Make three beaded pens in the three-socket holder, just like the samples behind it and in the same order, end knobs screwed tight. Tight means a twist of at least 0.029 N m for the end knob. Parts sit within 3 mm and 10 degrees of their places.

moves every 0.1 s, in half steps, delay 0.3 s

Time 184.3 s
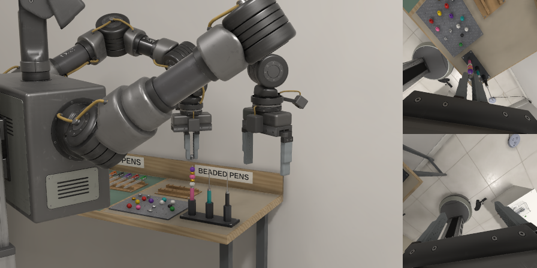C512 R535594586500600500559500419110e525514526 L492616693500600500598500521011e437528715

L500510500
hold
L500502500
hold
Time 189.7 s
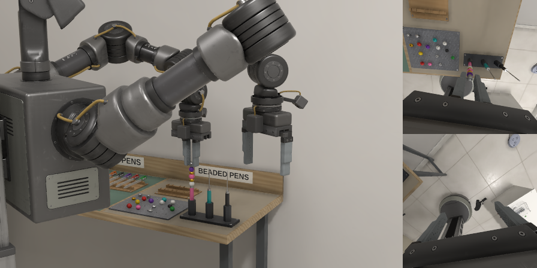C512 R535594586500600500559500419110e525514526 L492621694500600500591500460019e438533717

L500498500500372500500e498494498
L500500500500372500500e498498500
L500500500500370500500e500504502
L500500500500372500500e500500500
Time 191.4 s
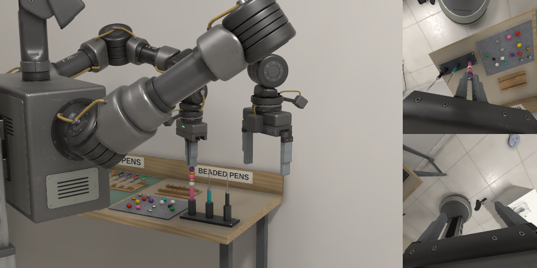C512 R535594586500600500559500419110e525514526 L492621694500600500454500589011e438535717

L500500500500528500500e498488496
L500500500500558500500
L498500500500592500500
L498500500500612500500
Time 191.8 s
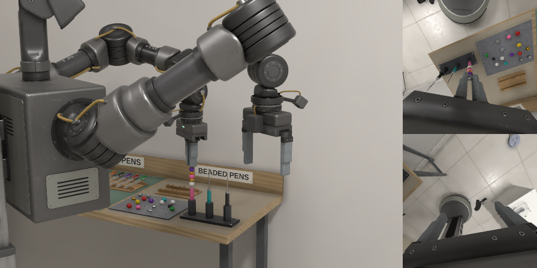C512 R535594586500600500559500419110e525514526 L492621694500600500454500589011e438534717

L500500500500624500500e498474486
L500500500500628500500
L500500500500628500500
L500500500500630500500e498472482
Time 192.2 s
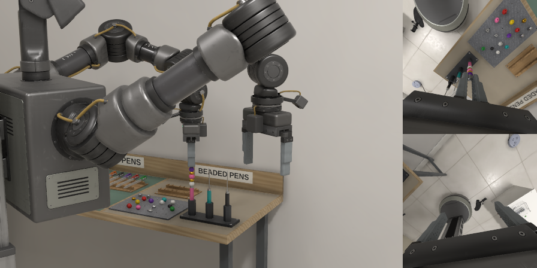C512 R535594586500600500559500419110e525514526 L492621694500600500507500600011e438531716

L500500500500630500500
L498500500500628500500
L498500500500628500500
L500500500500630500500e500490492
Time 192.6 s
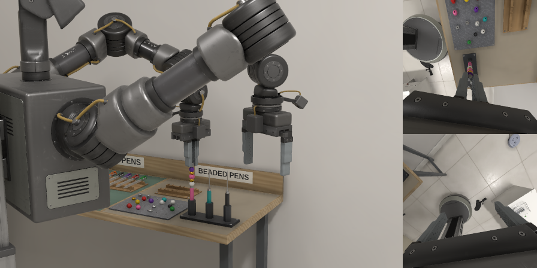C512 R535594586500600500559500419110e525514526 L492621694500600500582500558011e438526712

L500500502500630500500e500502502
L500500502500628500500
L500500500500628500500e500500500
L500500500500628500500e500498498
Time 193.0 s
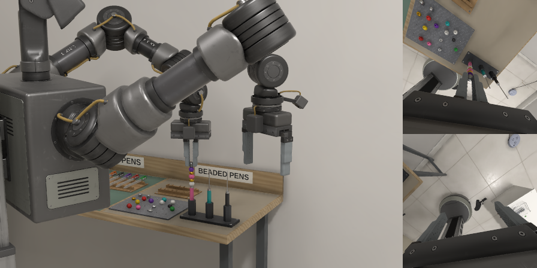C512 R535594586500600500559500419110e525514526 L492621694500600500593500464011e438523710

L500500500500628500500e500502502
L500500500500628500500e498502504
L498500500500628500500
L498500500500630500500e498498500
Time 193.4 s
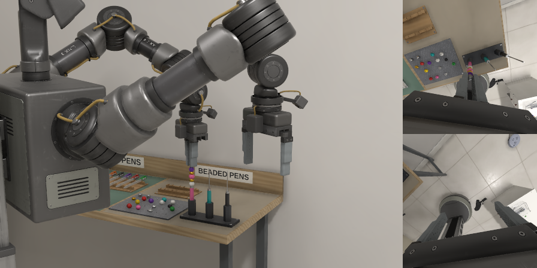C512 R535594586500600500559500419110e525514526 L492621694500600500542500409011e438522710

L500498500500630500500e500498498
L500498500500628500500e500506506
L500500500500628500500
L498500500500628500500e498500502
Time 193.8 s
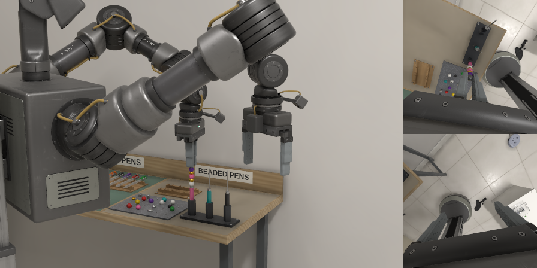C512 R535594586500600500559500419110e525514526 L492621694500600500456500410011e438522709

L500500500500628500500
L500500500500626500500
L500500500500608500500
L498498500500584500500
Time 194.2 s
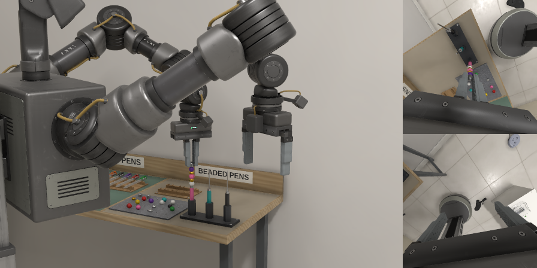C512 R535594586500600500559500419110e525514526 L492621694500600500403500476011e438522710

L498498500500548500500
hold
L500500500
hold
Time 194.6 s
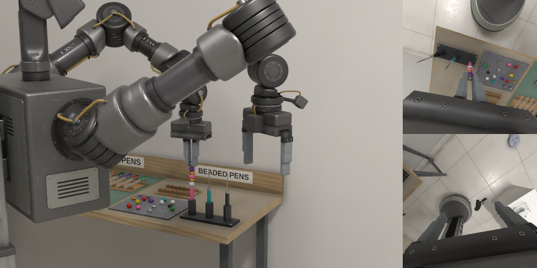C512 R535594586500600500559500419110e525514526 L492621694500600500412500547011e438520707

hold
L500500500500500500510
L500500500500500500508
hold
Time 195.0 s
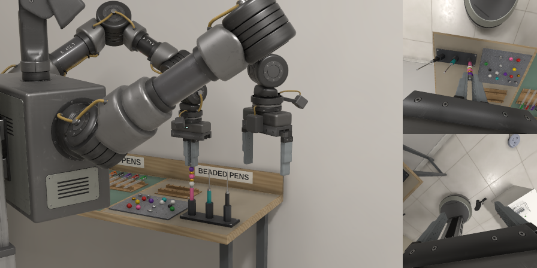C512 R535594586500600500559500419110e525514526 L492621694500600500416500555011e438519707

hold
L498500500500498500500
L498500500500478500500
L500500500500450500500
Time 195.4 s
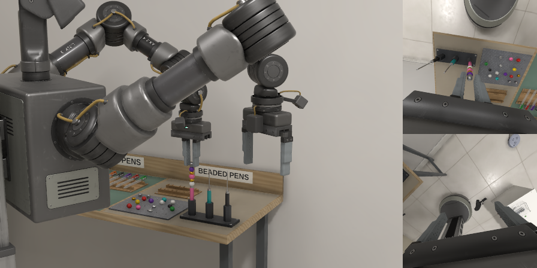C512 R535594586500600500559500419110e525514526 L492621694500600500416500555019e438519707

L500500500500416500500
L500500502500390500500
L500498502500376500500
L500500500500374500500
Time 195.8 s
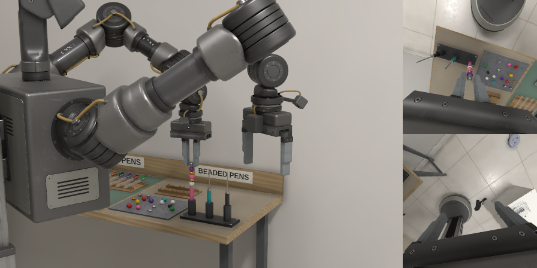C512 R535594586500600500559500419110e525514526 L492621694500600500406500535019e438520708

L500500500500370500500
L500500500500370500500
L500500500500372500500
L498500500500372500500e500522514
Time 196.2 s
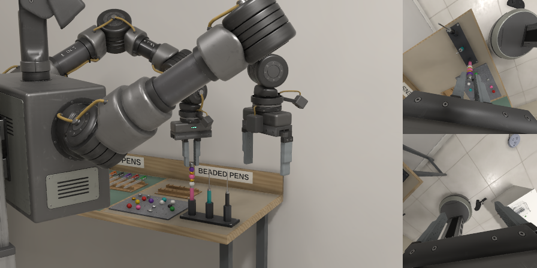C512 R535594586500600500559500419110e525514526 L492621694500600500411500454019e438525712

L500500500500372500500
L500500500500370500500
L500500500500372500500e500508504
L500500500500372500500e500502502
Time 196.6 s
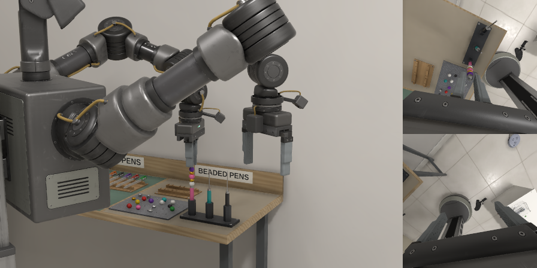C512 R535594586500600500559500419110e525514526 L492621694500600500479500402019e438530715

L500498500500372500500e500496498
L500500498500372500500e500500500
L498500500500372500500e500498498
L500500500500372500500e500500500
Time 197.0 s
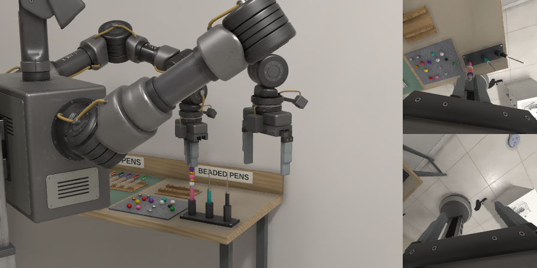C512 R535594586500600500559500419110e525514526 L492621694500600500562500421019e438532716

L500500500498372500500e500502502
L500500500498372500500e500500500
L498500500500370500500e500500500
L498500500500370500500e500496498
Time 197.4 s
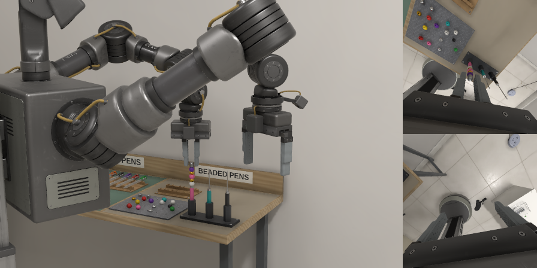C512 R535594586500600500559500419110e525514526 L492621694500600500600500497019e438532716

L500500498500370500500
L500500500500372500500e502500498
L500500500498370500500e500502500
L500498500498372500500e500496498
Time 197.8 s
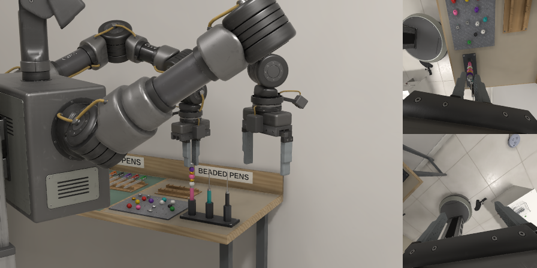C512 R535594586500600500559500419110e525514526 L492621694500600500566500575019e438532716

L500498500498388500500e500500500
L500498500500410500489
L498500500500448500500
L498502500500478500500
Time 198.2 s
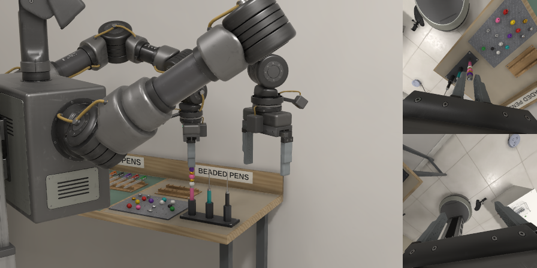C512 R535594586500600500559500419110e525514526 L492621694500600500485500599019e438533717

hold
hold
L500500500500500502496
L500500502500500502504
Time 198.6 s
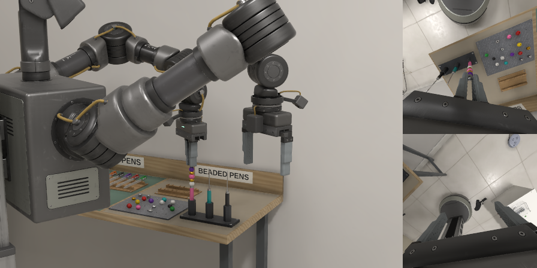C512 R535594586500600500559500419110e525514526 L492621694501600500455500589011e438533717

L500500500500500500500
hold
hold
hold
L500500500500528500500
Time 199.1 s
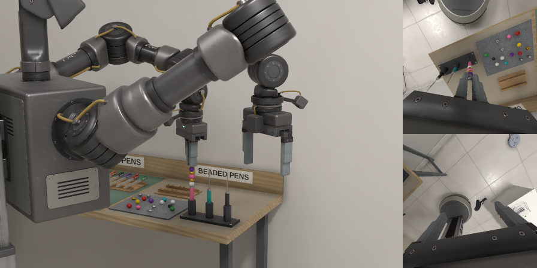C512 R535594586500600500559500419110e525514526 L492621694500600500455500589011e438533717

L500500500500558500500e500486492
L500500500500592500500
L500500500500612500500
L500500500500624500500e498474486
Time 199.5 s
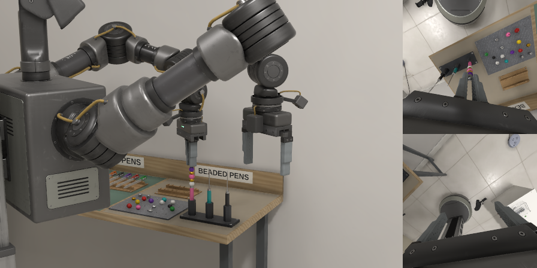C512 R535594586500600500559500419110e525514526 L492621694500600500471500596011e438532716

L500500500500628500500
L500500502500628500500
L500500500500630500500e500474482
L498500500500630498500
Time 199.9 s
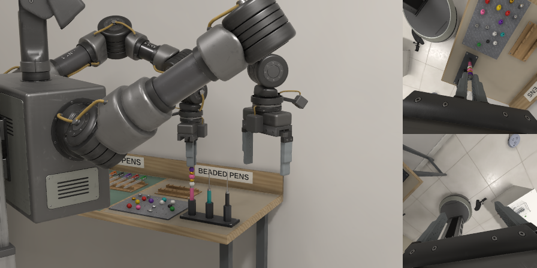C512 R535594586500600500559500419110e525514526 L492621694500600500540500592011e438529715

L498500500500628498500
L500500500500626500500e500490492
L500500502500628500500
L500500500500628500500e500498498
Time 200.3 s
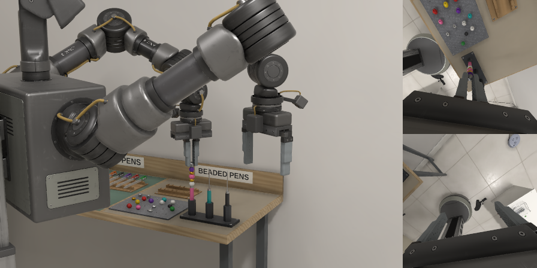C512 R535594586500600500559500419110e525514526 L492621694500600500598500517011e437523711

L500500500500630498500e500502502
L500500500500630498500e500502502
L500500502500628500500e500504502
L500500500502628500500
